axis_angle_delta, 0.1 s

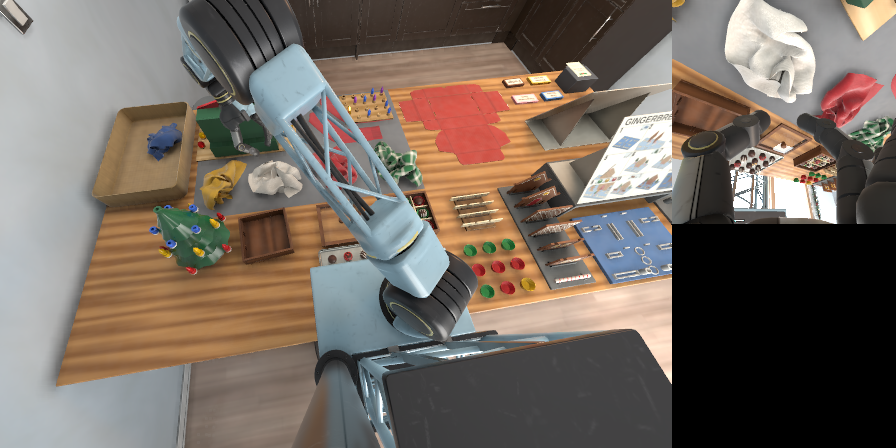R 671 365 982, -18 -29 -94, 64 -76 11, 31, tips 0 -29 176, 30 125 157, 0 26 178, -30 124 157. Base. Camera 1 194 1655, 43 -7 -90, -15 -99 0

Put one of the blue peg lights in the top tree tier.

position: 3.4 -5.6 -0.5; rotation: 0.01 -0.05 1.00 11.0; gripper: 3.2; thumb: 0.0 0.0 0.0; index: 0.0 0.0 0.0; middle: 0.0 0.0 0.0; ring: 0.0 0.0 0.0
base: 0.0 0.0 0.0
